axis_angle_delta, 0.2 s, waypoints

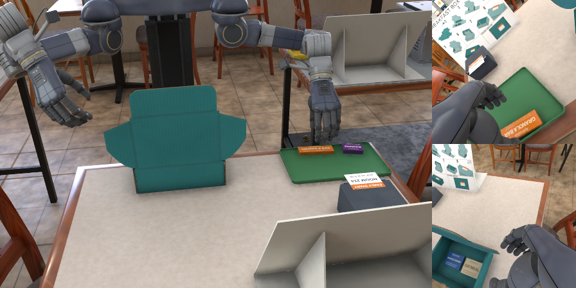R 573 -193 1010, -36 57 -74, 91 6 -41, 54, tips 15 12 124, 21 81 125, 4 81 125, -12 82 122, -27 84 109. L 466 398 833, 0 -1 -100, -100 6 0, 66, tips 15 -6 125, 21 -87 125, 4 -87 125, -13 -88 122, -27 -89 109. Base. Camera 1527 30 1428, -86 7 -50, 10 99 -4

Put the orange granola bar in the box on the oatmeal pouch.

right position: 0.0 0.0 0.0; gripper: 5.3; thumb: -0.1 0.1 0.0; index: 0.0 0.0 0.0; middle: 0.0 0.0 0.0; ring: 0.0 0.0 -0.1; little: 0.0 0.0 0.0
left position: 0.0 0.3 -0.3; rotation: 0.99 0.01 0.15 0.3; gripper: 6.7; thumb: 0.0 0.0 0.0; index: 0.0 0.0 0.0; middle: 0.0 0.0 0.0; ring: 0.0 0.0 0.0
base: 0.0 0.0 0.0
